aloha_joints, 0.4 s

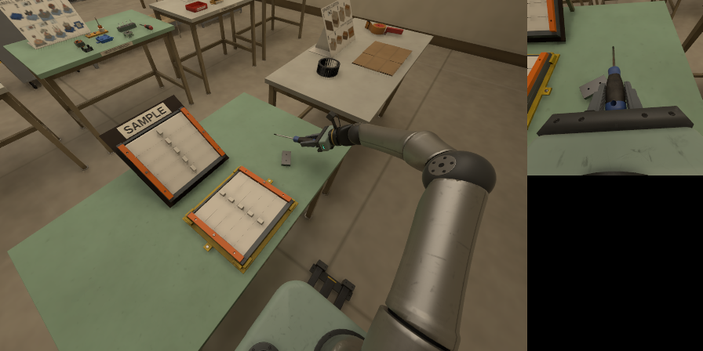R joints -7 64 35 72 35 40 77, 590 467 90, -11 81 -58, 99 14 0, 33. Torso joints 530. Base. Camera -11 197 712, 45 38 -81, 64 -77 0
[-0.126, 1.118, 0.614, 1.255, 0.606, 0.695, 1.346, 0.30, 0.530, 0.000, 0.000, 0.000]

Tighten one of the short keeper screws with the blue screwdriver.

[-0.249, 1.063, 0.499, 1.136, 0.441, 0.955, 1.423, 0.21, 0.530, 0.000, 0.000, 0.000]
